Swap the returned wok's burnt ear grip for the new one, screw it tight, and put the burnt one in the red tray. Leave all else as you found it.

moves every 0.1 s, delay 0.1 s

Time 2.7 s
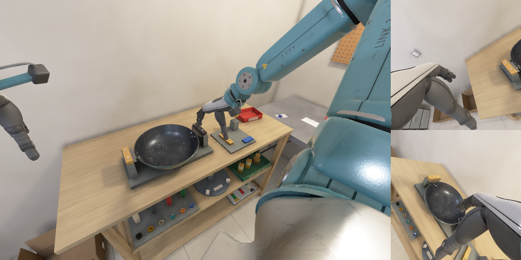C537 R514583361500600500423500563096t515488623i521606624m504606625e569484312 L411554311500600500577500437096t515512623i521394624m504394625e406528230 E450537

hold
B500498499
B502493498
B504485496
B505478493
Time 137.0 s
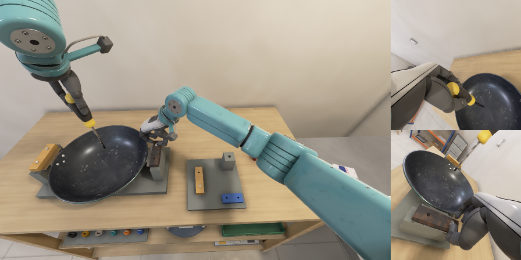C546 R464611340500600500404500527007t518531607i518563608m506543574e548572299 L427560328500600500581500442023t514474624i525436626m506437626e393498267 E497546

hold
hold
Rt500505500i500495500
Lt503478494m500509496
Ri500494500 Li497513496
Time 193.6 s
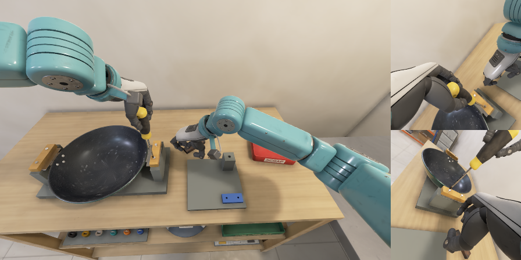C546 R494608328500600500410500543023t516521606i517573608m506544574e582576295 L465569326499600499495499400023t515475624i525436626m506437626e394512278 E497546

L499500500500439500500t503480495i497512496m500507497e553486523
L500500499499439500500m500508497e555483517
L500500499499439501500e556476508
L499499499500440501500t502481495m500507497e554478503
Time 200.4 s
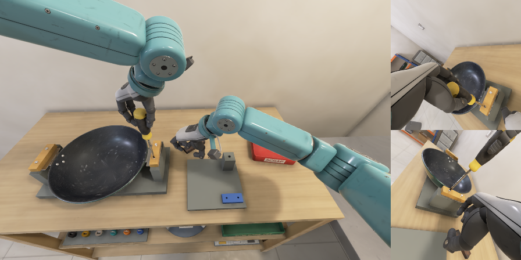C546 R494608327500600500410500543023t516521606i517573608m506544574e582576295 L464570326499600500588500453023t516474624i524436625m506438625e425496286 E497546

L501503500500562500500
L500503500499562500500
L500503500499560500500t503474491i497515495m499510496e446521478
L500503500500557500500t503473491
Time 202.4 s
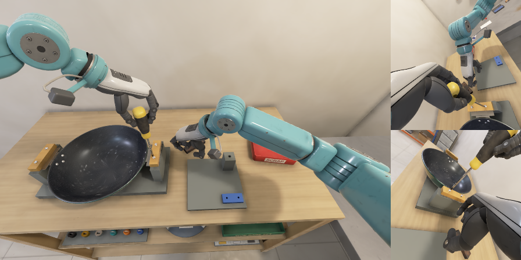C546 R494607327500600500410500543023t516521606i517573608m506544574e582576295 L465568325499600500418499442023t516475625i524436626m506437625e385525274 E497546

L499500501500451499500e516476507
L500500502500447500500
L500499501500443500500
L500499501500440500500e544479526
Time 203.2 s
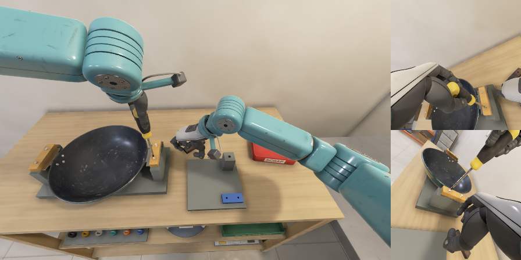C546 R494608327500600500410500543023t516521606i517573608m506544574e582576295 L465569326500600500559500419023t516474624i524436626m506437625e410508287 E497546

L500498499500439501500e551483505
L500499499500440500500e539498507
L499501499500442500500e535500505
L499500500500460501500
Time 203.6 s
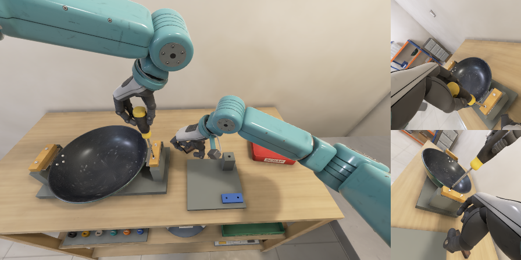C546 R494608327500600500410500543023t516521606i517573608m506544574e582576295 L464569326500600499600500494023t516474624i524436626m506437625e430501290 E497546

L501499500500483500500
L500500499500497500500e503498499
hold
hold
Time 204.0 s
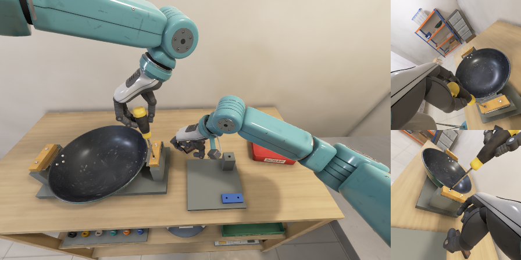C546 R494608327500600500410500543023t516521606i517573608m506544574e582576295 L464569326500600499595500530023t516474624i524436626m506437625e436501290 E497546

hold
L500504501500501500500
L500508501500505500500
L500507501500525500500
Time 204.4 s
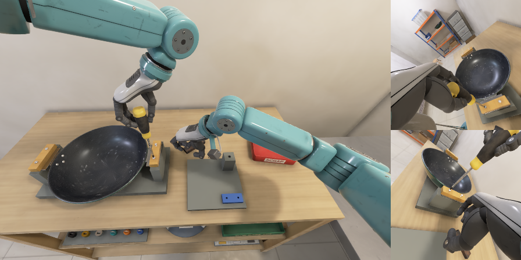C546 R494608327500600500410500543023t516521606i517573608m506544574e582576295 L464569326500600499596501529023t516474624i524436626m506437625e437500290 E497546

L501503500500546499500m500507497
L501503500500558499500t502477493i497513496m500508497e473487488
L501503500500561500500t503476493
L501503500500562500500
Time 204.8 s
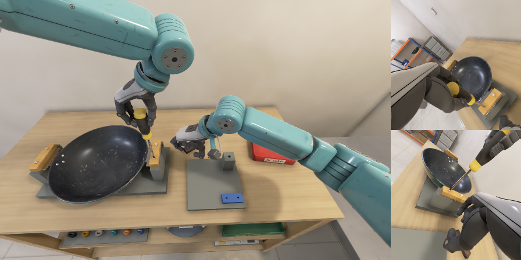C546 R494608327500600500410500543023t516521606i517573608m506544574e582576295 L464570326500600500597500475023t515474624i524436626m506437625e430497287 E497546

L501503500499562500500m500509497e451499483
L500503499499562500500
L501503499500562500500e444515480
L501503499500560500500
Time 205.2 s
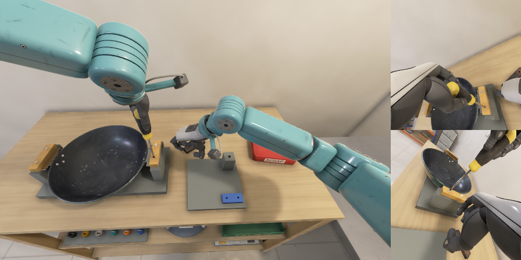C546 R494607327500600500410500543023t516521606i517573608m506544574e582576295 L465570326500600500542500409023t516474624i523436626m506437625e411496280 E497546

L500503499500557500500t502477493m499508497e454523480
L499503499500552500500
L499503500500546500500
L500503500500542500500
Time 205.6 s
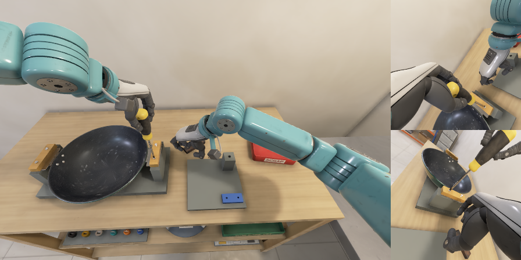C546 R494608327500600500410500543023t516521606i517573608m506544574e582576295 L465570326499600500463500407023t516474624i523436626m506437625e392505272 E497546

L500503500500541499500e486532503
L500503500500542499500e489544510
L499503500500543500500e496549517
L499503500500548500500e508550523
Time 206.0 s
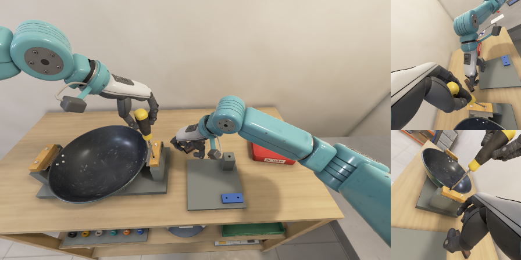C546 R494608328500600500410500543023t516521606i517573608m506544574e582576295 L466570326500600501421500438023t516474624i523436626m506437625e386518272 E497546

L500502500499553500500
L500499500499538499500
L500496499500512499500t501478494
L500495500500482500500
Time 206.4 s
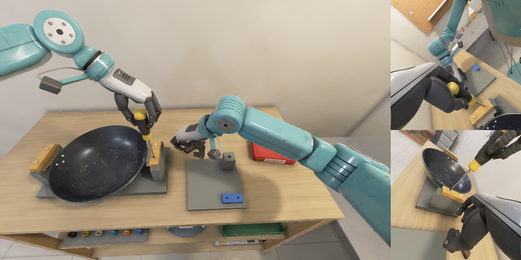C546 R494608327500600500410500543023t516521606i517573608m506544574e582576294 L466570325500600500400500505023t516474624i523436626m506437625e391532281 E497546

L499496500500460501500
L499498500500450500500
L500499500500450500500
L501499501500451499500t502480494i499512496e497479491
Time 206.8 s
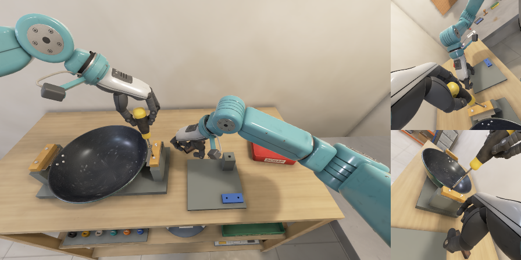C546 R494608327500600500410500543023t516521606i517573608m506544574e582576295 L465569326499600500408499461023t515474625i523436626m506437626e386528275 E497546

L500500501500451499500m500507497
L500499500500451500500e512476505
L500499500500449500500
L500499501500444500500e534476521
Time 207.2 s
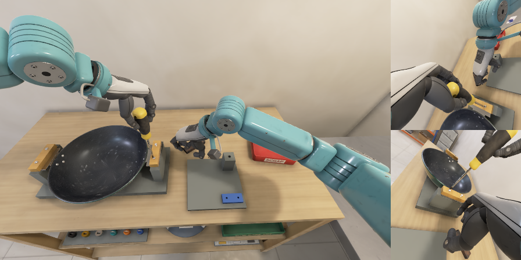C546 R494608327500600500410500543023t516521606i517573608m506544574e582576295 L465569326499600500447500415023t515474625i524436626m506437626e387519274 E497546

L500500502500440500500
L499500501501439500500e550480526
L499500500501439500500
L500500499500439501500e557477516
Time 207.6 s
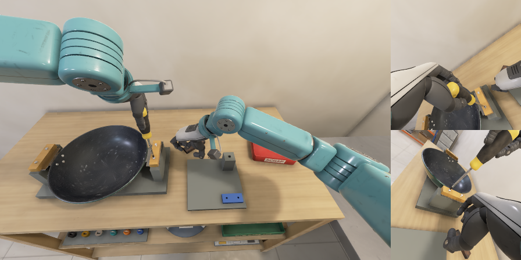C546 R494608327500600500410500543023t516521606i517573608m506544574e582576294 L465569326500600500536500407023t515474625i524436626m506437626e403510284 E497546

L500501499499439501500e561466505
L500499500500439500500e553477503
L500498500500440500500e541497507
L499500500500441500500e535504508
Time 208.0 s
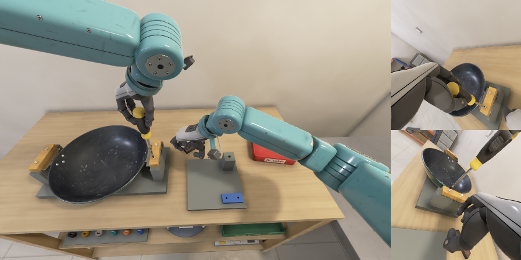C546 R494608327500600500410500543023t516521606i517573608m506544574e582576295 L464569326500600500595500468023t515474625i524436626m506437626e426501288 E497546

L499500500500455500500
L501499499500479500500
L500500499
hold
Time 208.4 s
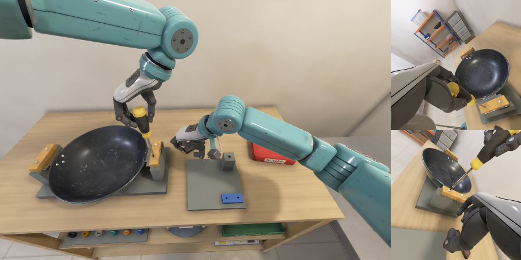C546 R494608327500600500410500543023t516521606i517573608m506544574e582576295 L464568326500600499596500529023t515474625i524436626m506437626e435502291 E497546

hold
L500504500
L500507500500505500500
L500506500500525500500
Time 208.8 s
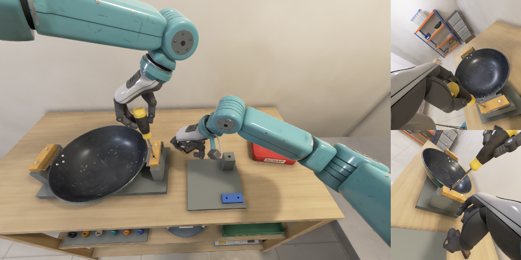C546 R494608327500600500410500543023t516521606i517573608m506544574e582576295 L464570326500600499596501528023t515474625i524436626m506437626e435503291 E497546

L501504501500546500500e483488491
L500503501500558500500t502477493i498513496m500508497e474485487
L501502500500561500500m500509497
L501503500499562500500t503476493
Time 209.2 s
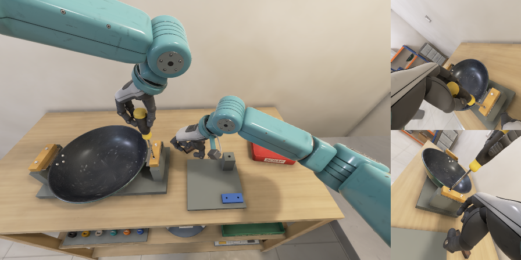C546 R494608327500600500410500543023t516521606i517573608m506544574e582576295 L464570326499600500597501475023t515474624i524436625m506437625e429499288 E497546

L501503499499562500500t503477493e451500483
L501503499500562500500
L500503499500562500500e444514478
L500503499499560500500
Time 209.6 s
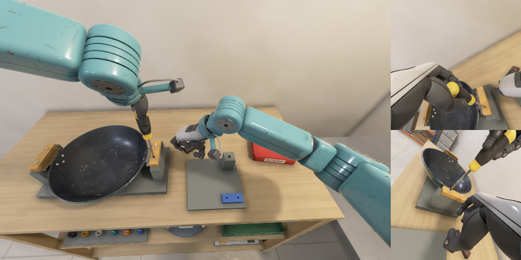C546 R494608327500600500410500543023t516521606i517573608m506544574e582576295 L465570326499600500532501405023t515474624i524436626m506437625e410498281 E497546

L500503499499557500500e454523479
L500503499500552499500t503478494
L500503499500547499500
L499503500500544500500
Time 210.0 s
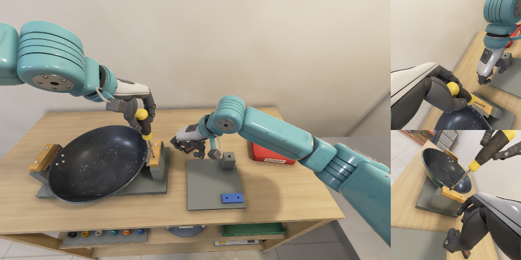C546 R494607327500600500410500543023t516521606i517573608m506544574e582576295 L465570326499600500463500407023t515474624i524436626m506437625e391507272 E497546

L500503501500543500500
L500502501500542499500t502479494m500508497e492537509
Re500499500 L500502500500544500500e497548516
L498503500500549500500i498512496e508546522
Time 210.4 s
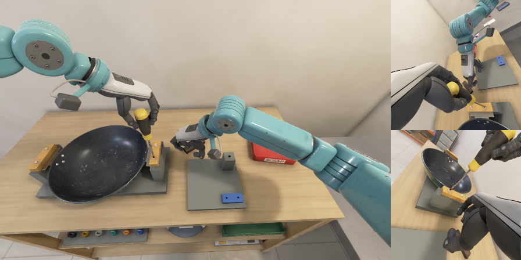C546 R494607327500600500410500543023t516521606i517573608m506544574e582576295 L466570326500600500416500446023t515474625i524436626m506437625e386517273 E497546

L499503499500552500500t502480494m500507497
L500499499500535499500
L501495500500509499500
L500495500500480500500t502478494m500508497
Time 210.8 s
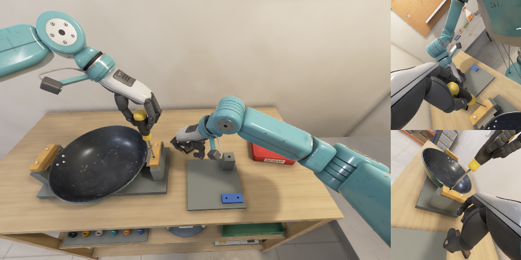C546 R494608328500600500410500543023t516521606i517573608m506544574e582576294 L465570325500600501400500506023t515474624i524436625m506437625e391531281 E497546

L499497500500458501500
L499499500500450500500
L500499500500451499500e490480484
L500499500500453499500t503479494
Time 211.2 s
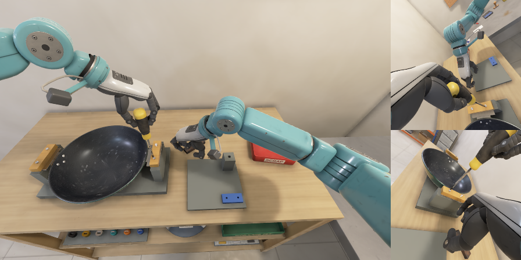C546 R494608328500600500410500543023t516521606i517573608m506544574e582576295 L465570326499600501413500451023t515474625i524436625m507437626e386527275 E497546

L500499500500453499500
L500499501500452499500e513477505
L500499501500448500500
L500499501500444500500e535473520
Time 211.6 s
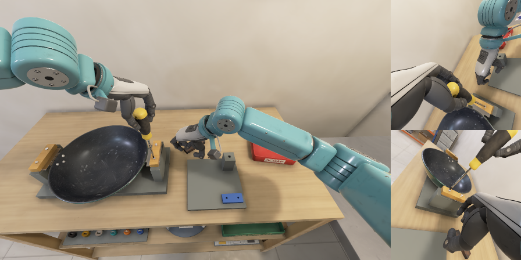C546 R494608328500600500410500543023t516521606i517573608m506544574e582576295 L465569326500600500455500411023t516474625i524436625m507437626e387518274 E497546

L500500501500441500500
L500500501500439500500
L500500500500439500500e553487525
L500500499500439501500e556481517
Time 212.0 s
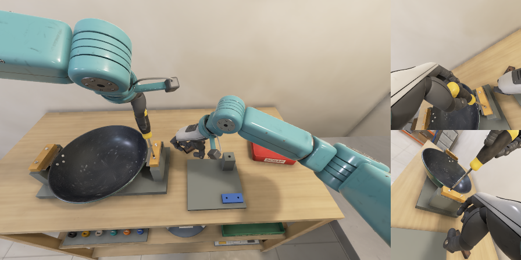C546 R494608327500600500410500543023t516521606i517573608m506544574e582576295 L465569326500600500546500411023t516474625i524436625m507437626e404509284 E497546

L500500499499439501500e558473507
L500500499500439500500e554478503
L500499500501440500500e543493505
L499500500500440500500e533505508
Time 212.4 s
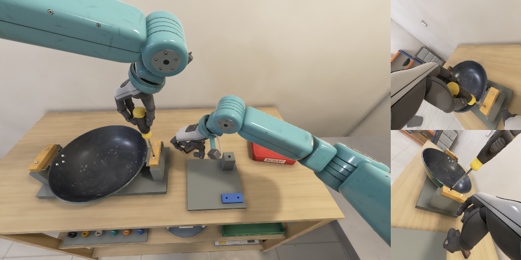C546 R494607327500600500410500543023t516521606i517573608m506544574e582576295 L465569326500600500598500479023t516474625i524436625m507437626e426500288 E497546

L500500500499455500500
L500500500500479500500
L500500499
hold
